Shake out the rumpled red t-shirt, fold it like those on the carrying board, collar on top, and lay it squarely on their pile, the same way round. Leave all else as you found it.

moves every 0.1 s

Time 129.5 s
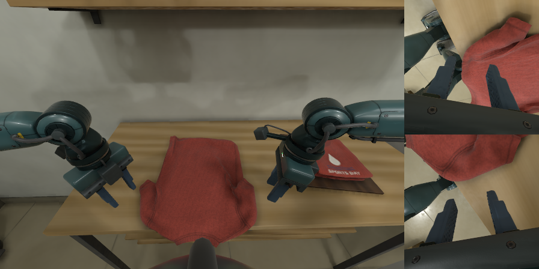C538 R546587309484599496535510593041e620517277 L450587306515599497553494585042e375531273 E500538

R523484522498515499500 L479484520502508500500
R523484522498515498504 L480484521502509500503
R522485521499515498500 L481485520502509501500
R520486520499515499500 L481486519502508501500
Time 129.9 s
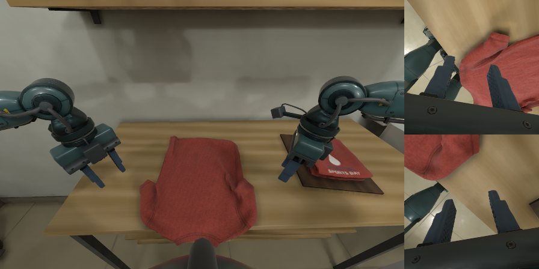C538 R556581318485599497555511583045e622517273 L442581315515599498563492577045e374530270 E500538

R519487519499516499500 L483487517502508500500
R517489517498516499503e499494498 L485489516502509500503
R514491515498515499500 L487491513502509501500
R512493512499515499500 L489493511503508501500
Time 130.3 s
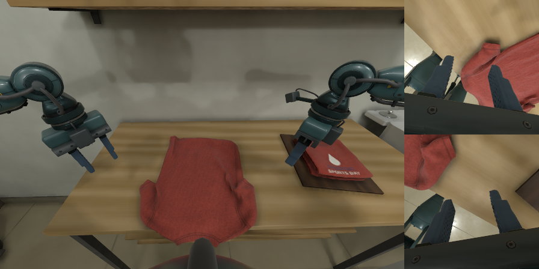C538 R563576326485599498573512568048e622515272 L435576322514599499573490568048e373530269 E500538

R508495508499515499500 L493495508503508500500
R505497505499514499500 L496497505502508500500
R502499503499508499500 L498499503
L499500501
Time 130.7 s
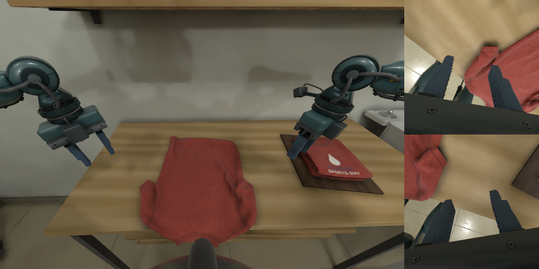C538 R566574329486599499584512553048e622515272 L433574324514599501579488560048e373530269 E500538

hold
hold
hold
hold
R499501500 L501501500501508501500
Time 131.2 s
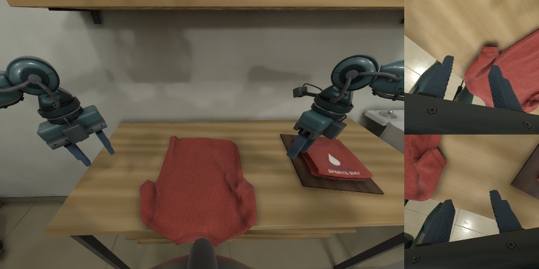C538 R566574329487599499584512553048e622515272 L433574324514599501580488559048e373530269 E500538

R497502500500498499500 L502503500501515502500
R494505500500497498500 L504505500501518502500
R492508500501497498497 L506507501501518502497
R490510500501498498500 L508510501501518502500
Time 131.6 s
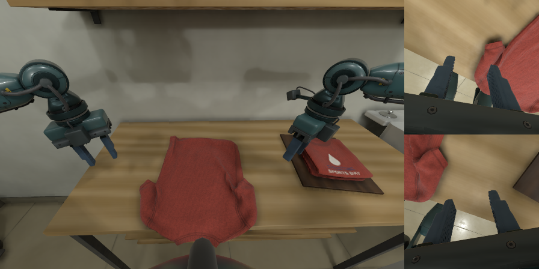C538 R563577329489599499582509556045e620514274 L435577325511599499593490536045e375530272 E500538

R488512500500498498500 L509512501501518502500e504500508
R485514500500497498500 L510514501501518502500e505499509
R484515500500497498500 L511514501501518502500
R484516500500498498500 L512516501501518502500
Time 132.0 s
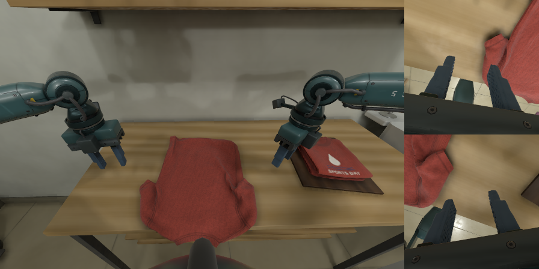C538 R557583329492600499581507559045e616514280 L439583325507600498599493509045e377530276 E500538

R483517500501498498497 L512517502501517501497
R482518500501497498500 L513518502502517501500
R483518500500497498500e485498516 L512518501502518502500
R484519500500497498500 L512518502501518502500
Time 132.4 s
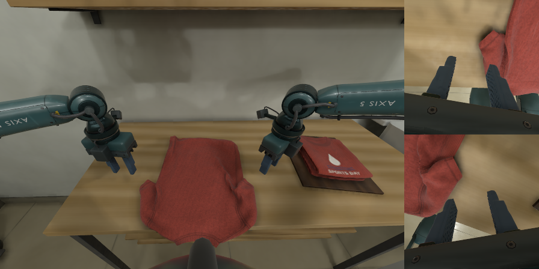C538 R549591329496600499578504562042e611514287 L445591325504600499598495483042e380532281 E500538

R484519500501498498497 L512519502501518502500
R486518500501498499500 L511519501501518502500
R488517500500498499500 L509518501501518502497
R490517500500497498500 L507517501501517502500
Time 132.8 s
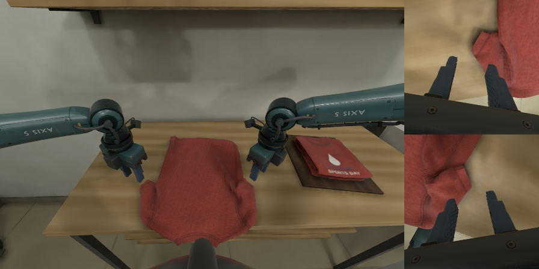C538 R543598329498600500576502565039e605515293 L449599326501600499590499457039e384535286 E500538

R492517500500497498500 L506516501501516502500
R494516500 L505516501501511501500e504502505
R495516500500499500500 L505516501501505500500
R496516500 L504516501
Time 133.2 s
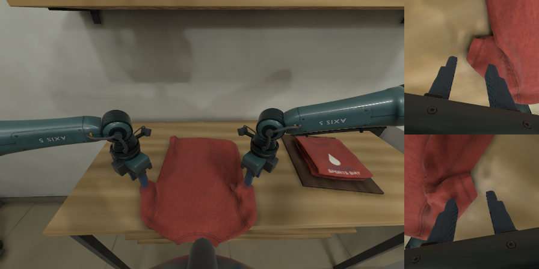C538 R541605329500600500574500567039e601518297 L451605326500600500584500445039e386536289 E500538

R496517500501499500500 L503517500500501500500
R497515500 L502515500500502500500
R499513500500499500500 L502513500
R499511500e496503504 L501511500
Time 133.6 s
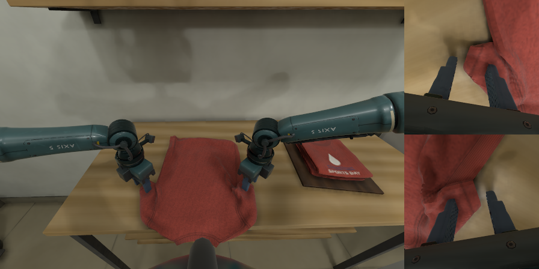C538 R540612329500600500574500568039e599521299 L452612326500600500583500444039e387539290 E500538

R500510500 L501510500
R500508500 L500507500
R500505500e503508500 L500505500
R500504500 L499504500
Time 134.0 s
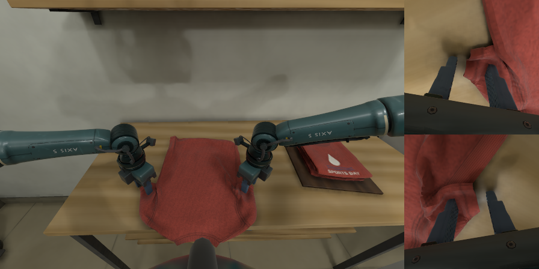C538 R540614329499600500574500568039e599523300 L452614327500600501583500444039e388541291 E500538

hold
hold
R500504500500500499494 L500503500500500500495
hold
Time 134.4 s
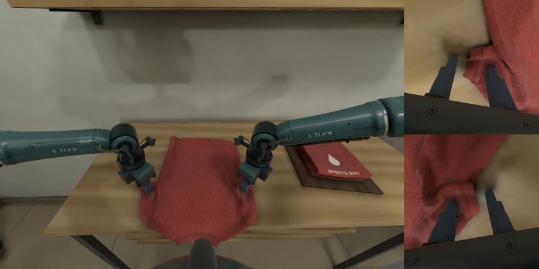C538 R540614329500600500573501568034e599523300 L453614326501600500582499443035e388541291 E500538

hold
L499504501500500501500
R502505501500501500495 L498504501500500501495
hold
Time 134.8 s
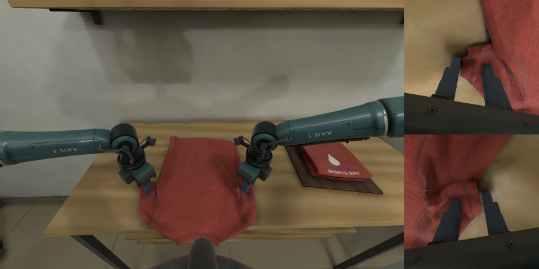C538 R540614329499600499574501567029e599523300 L453614327501600500582499443030e388541291 E500538

R502505501501500499492 L498504500500500501492
L499504500
R502505501
hold
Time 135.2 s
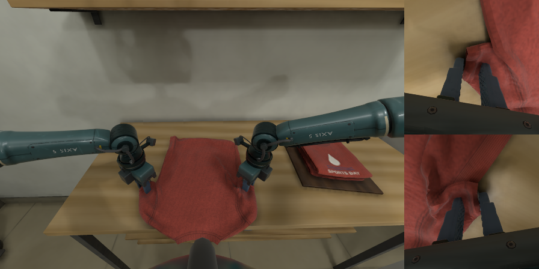C538 R539614329499600500574501568022e599523300 L453614327501600501582500443022e388541291 E500538

R502505501500500499496 L498504501500500501495
hold
R502505501500500499494 L498504501500499501494
hold
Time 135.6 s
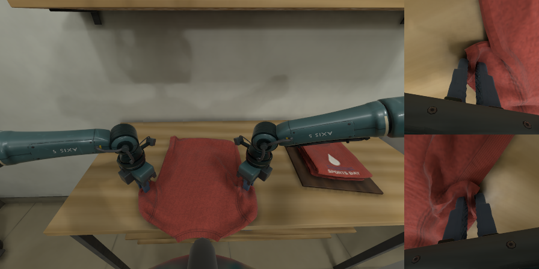C538 R539614329499600500573501568013e599523300 L453614327501600501583500444012e388541291 E500538

hold
R502506501 L499505500
R502506501500500499494 L499505500500500501494
R502505501500500499494 L499504500500500501494
hold
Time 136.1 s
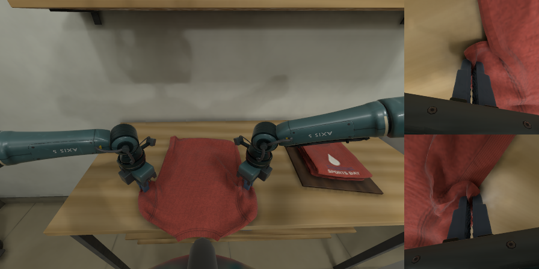C538 R539614329499600500573501568005e599523300 L453614326501600501583500444005e388541291 E500538

hold
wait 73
R503502500500502498500 L498501500
R505497500 L497496499499499501500
R506491498500502499500 L495490498499498500500
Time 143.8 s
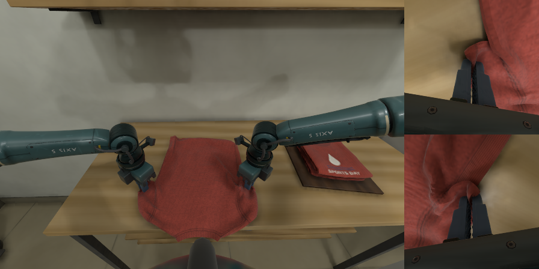C538 R540614329500600500574500567005e600523300 L452614326500600501583500444004e387541290 E500538

R507486497500503499500 L495484496499498500500
R507485496501503499495 L495485495
R508490496500502499500 L494490495500498501500
R508496495500502500500 L493496495
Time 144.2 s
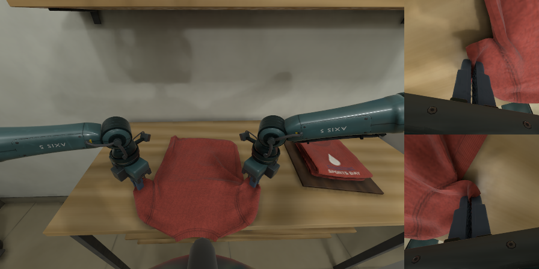C538 R543608327501600500577499564003e603520296 L450608324500600500584500446004e385538288 E500538

R509502494500503500500 L493501494500498500500
R510505493500503500500e511506493 L492506492499498500500
R511507492500503500500e512513493 L491508491500497500500
R511508492500503500500 L491508491500497500500
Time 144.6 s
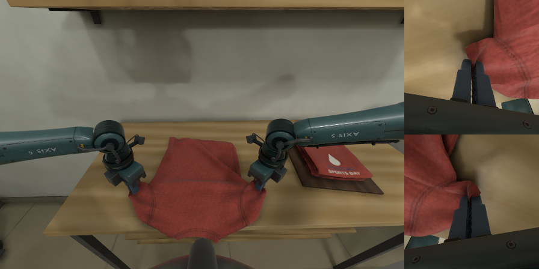C538 R547610324501600500580499561003e608523293 L446609321500600499586500449004e382539284 E500538

R509508492500503500500 L492508492
R507507494500503499500 L493507494500498500500
R506505496500503499500 L495505496500498500500
hold
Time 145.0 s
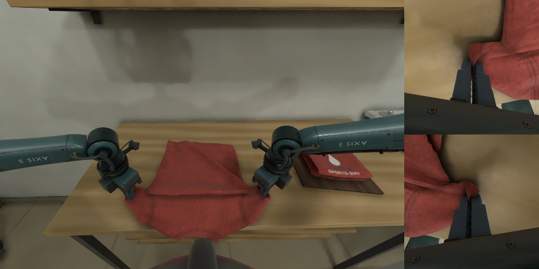C538 R550612321501600500582499557003e610524291 L444612318500600499588500452004e380540281 E500538

L499501499500499501500
hold
hold
R499501502 L501500502500501500500
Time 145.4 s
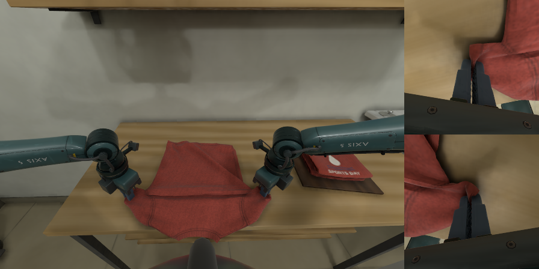C538 R551612321501600500582499557003e611525291 L443612318500600499588500453004e380540281 E500538

R497502504500499500500 L502501504
R495502505 L504502506500501500500
R494502506500498500500 L505502506500502500500
R495502506 L504502505
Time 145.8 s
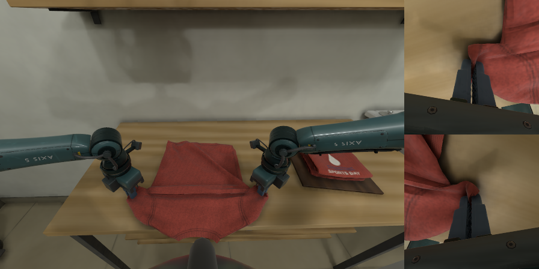C538 R549613323501600500581499558003e609525293 L445613320500600499587500451004e381541283 E500538

R496502504500498501510 L503502504501501500506
R498501502500499501507 L502501503
hold
hold
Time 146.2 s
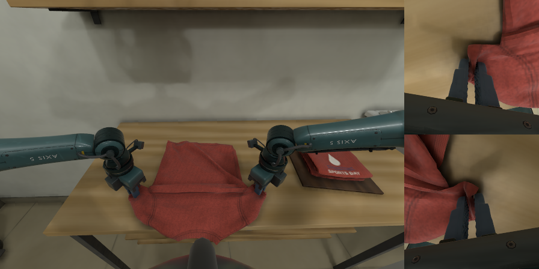C538 R548614324500600500580500559010e608525294 L446613321500600500587500450010e382541284 E500538

R500501500500500500511 L500500500500500500511
hold
R500500500
hold
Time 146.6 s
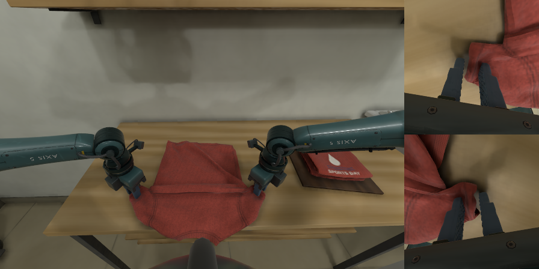C538 R548614324500600500580500559021e608526294 L446613321500600500587500450021e382541284 E500538

R500500500500500500511 L500500500500500500511
hold
R500500500
hold
R500499500 L500499500
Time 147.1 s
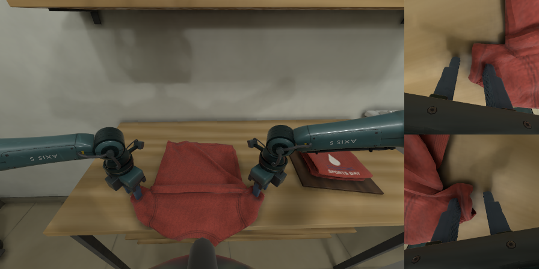C538 R548613324500600500580500559032e608525294 L446613321500600500587500450032e382541284 E500538

R500495501500502500500 L500494500500499500500
R500489501500503500505 L499489501500498500505
R501483501500504500500 L499483502500497500500
R501479502500504500503 L499479502500497500504
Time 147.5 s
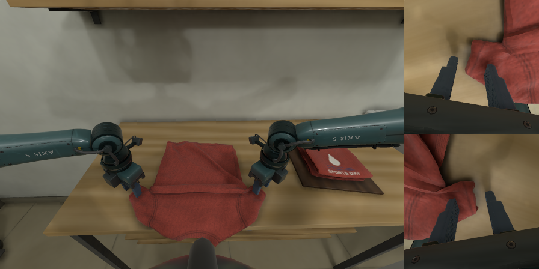C538 R548609324500600500583500556037e609524293 L446609322500600500588500452037e382539283 E500538

R501479503500504500500 L500480502500497500500
R500483504500504500500 L500484504500496500500e500490500
R499489508502506500500 L501489508501495499500
R497493513503508501500 L502493514503493499500
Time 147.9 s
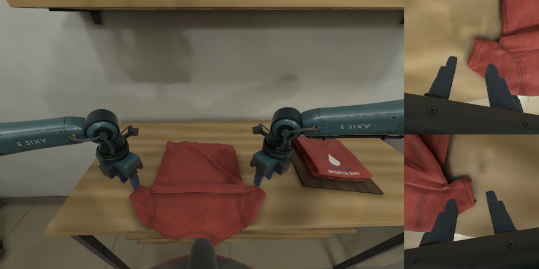C538 R548602327500600501586500550039e609521291 L446602324500600501590500457040e381536283 E500538

R495495520504508502500 L505495522504492499500
R494496526504508502503 L507495529505492499503
R492496532504509501500e486497511 L508495536505492499500
R491496536504509501500e483497513 L509496541504492499500
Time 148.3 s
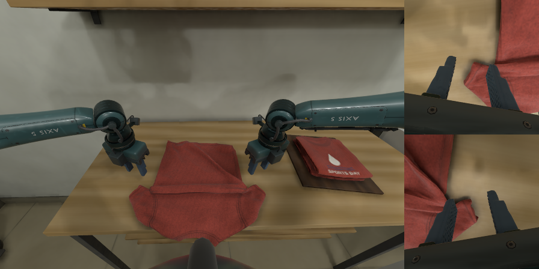C538 R546600335498600506591499540042e605520294 L448600333501600507594501467043e385535288 E500538

R490496539505509502500e481499514 L510496545504492498500
R489497540505509502500 L511496547505492498500
R489497541504508502500 L512497547505492499500
R489497542504508502500 L512497547505492499500
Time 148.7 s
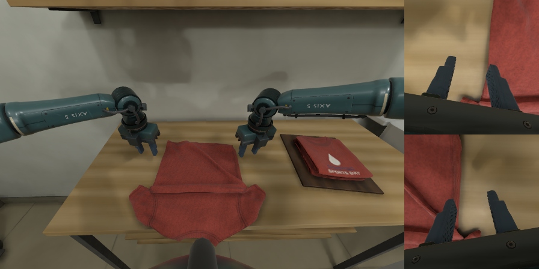C538 R541598354497599513596499526042e597521301 L453598355502599514598500481043e395535297 E500538

R490498539505509502500 L511498545505492499500
R490497536505509502500 L510498542505492499500e527500517
R492498531504508501500 L508498536505492498500e524497514
R493498527505508501503 L507498531505492498503e520498510
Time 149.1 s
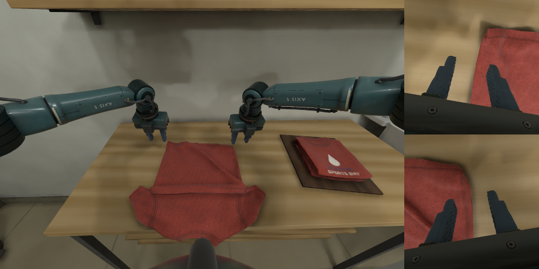C538 R537598370497598520599500514042e588523306 L457598373502598520600499492043e407536305 E500538

R495500519505509502500 L504499522505492499500e514501507
R497498513504508502500 L503498514504493499500e508501504
R499498506503505501500 L502499507503495499500e503502502
R500500502
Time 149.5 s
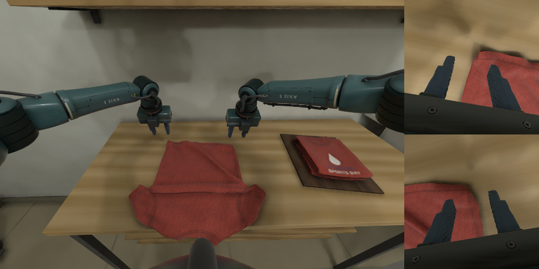C538 R535597376497597525600502503045e584524307 L459597380502597525600498502046e411536307 E500538

hold
hold
hold
hold
hold
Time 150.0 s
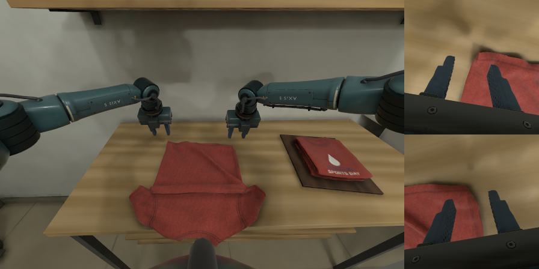C538 R535597376497597526600502503045e584524307 L459597380502597526600498503046e411537307 E500538

R499504500497501500500 L501504500497500501497
R498508499495502500497 L502508500495501501500
R496514499494502500500 L505514500494502501500
R496518499494503499500 L506518500494501501500
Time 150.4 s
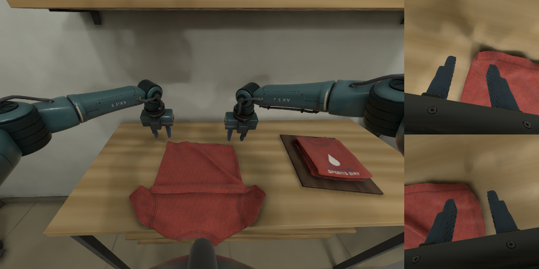C538 R534602376498598519600502500042e582526309 L460601380501598519600499501043e414538308 E500538

R495520500494503499500 L506521501494501501500
R495522500494502500500 L506522501494501501497
R496520500494502500500 L505520501494501501500
R498518499495502500497 L504518500495501500500
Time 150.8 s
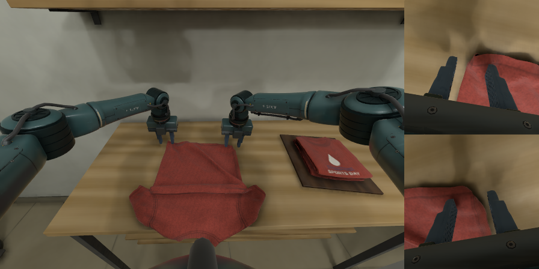C538 R533610376499599510600501496042e575533311 L463610380500599510600501500040e423543311 E500538

R498514499497501500500 L501514500497501500500
R499512499 L500511499
R500508500 L500508500
R501507500 L500506500
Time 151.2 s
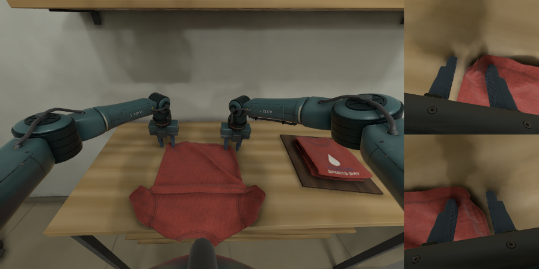C538 R532614376499600509600501496039e573536312 L463615380500600508600501499040e425546311 E500538

L500504500
hold
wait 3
R500504500500500499495 L500502501500500500495
R499504500500500499490 L501502501500500500490
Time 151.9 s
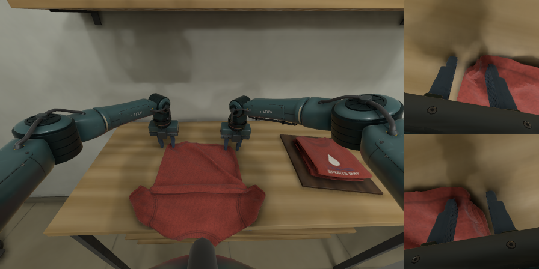C538 R532614376499600509600502496039e573537312 L463615380500600509600500499039e425546311 E500538

L501503500
R501505500500500499495 L501503500500499501495
R500505500 L501503500
R500505500499500499490 L501503500499500501492
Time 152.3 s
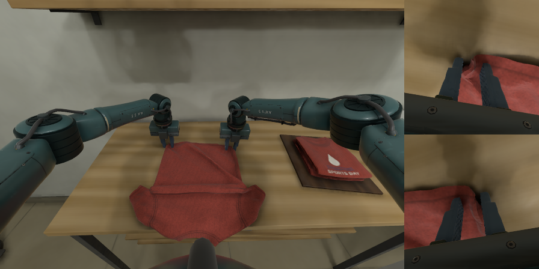C538 R531614376499600509600502496025e573537313 L463615380500600509600500500025e426546312 E500538

hold
R501506499500500499497 L501504500500500500496
L501504500500500500500
R501506500
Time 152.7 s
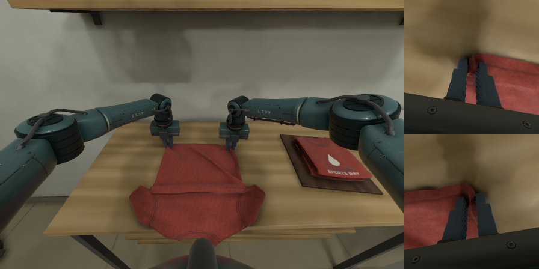C538 R531614376498600509600502496014e573537313 L464615380500600509600500500013e426546312 E500538

R500506500499500499493 L501504500499500500493
R501506499499500499493 L500504500500500500493
R502506499 L499504501500500501500
hold
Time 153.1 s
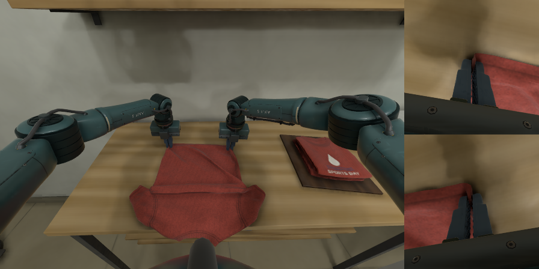C538 R530614376499600509600502496006e572537313 L465615380500600509600500500004e426546312 E500538

hold
R502506500499500499490
hold
hold
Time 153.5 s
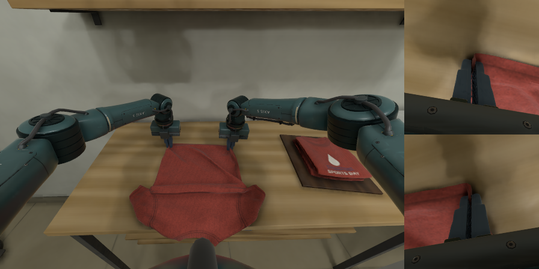C538 R531614376499600509600502496003e572537313 L465615380500600509600500499004e427546312 E500538

R501506500500500499500
hold
hold
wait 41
R501503502502499499500 L499501502502499500500
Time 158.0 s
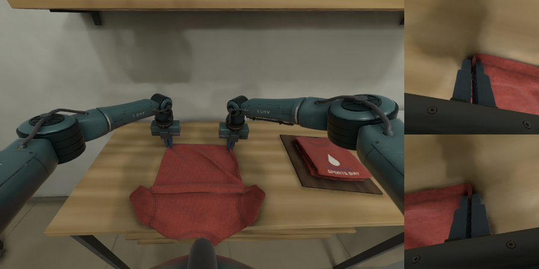C538 R530614376499600509600501496003e572537313 L465615380500600509600500499004e427546312 E500538

R501500505504497499500 L498497504504499500500
R500495509505497499500 L498492506505499500500
R499491511506497499500 L499488507506498500500
R498490512506497499500 L499488508506498500500
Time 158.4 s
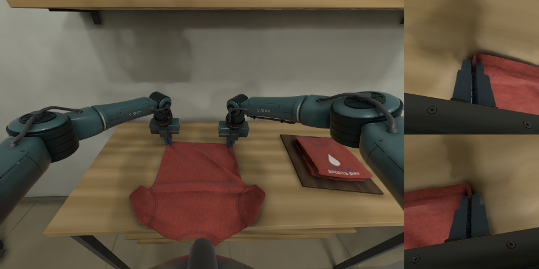C538 R530612379500599516600500500003e572535312 L464612382500599516600500502004e424544311 E500538

R498492512506497499500 L499491508505499500500
R498495513505498500500 L499496509504499500500
R498498513504499500500 L498499509504499500500
R498501514504500500500 L498501510504500500500
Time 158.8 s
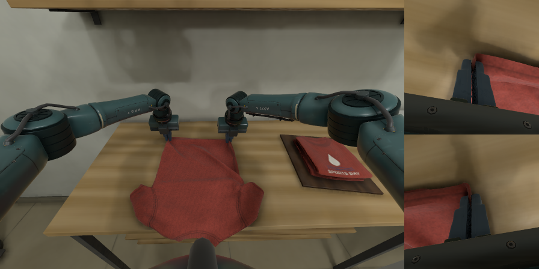C538 R529610384500597522600499503003e570535313 L463610386499597522600500503004e423543311 E500538

R498501514504500500500 L498501511504500500500
R497501515504500500500 L498501511504500500500
R498502515504500500500 L497501511504500500500
R498502514504500500500 L497502511504500500500
